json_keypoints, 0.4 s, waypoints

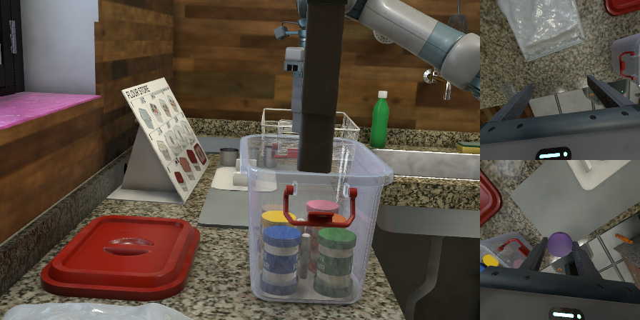R 493 -125 213, 0 -1 -100, -62 -79 1, 58. L 481 556 310, 0 0 -100, 0 -100 0, 128. Base. Camera 485 1005 392, 13 -96 -23, -99 -14 4
{"right": {"points": [492.8, -124.2, 333.2, 516.9, -94.1, 213.0, 468.6, -155.7, 213.4]}, "left": {"points": [481.0, 555.7, 429.9, 480.9, 481.6, 310.0, 480.8, 629.6, 309.9]}, "base": [0.0, 0.0, 0.000]}

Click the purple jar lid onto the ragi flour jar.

{"right": {"points": [538.2, 20.4, 363.8, 559.0, 47.4, 243.8, 517.8, -7.0, 243.8]}, "left": {"points": [481.0, 556.1, 429.6, 480.8, 481.9, 309.7, 480.7, 629.9, 309.4]}, "base": [0.0, 0.2, 0.000]}
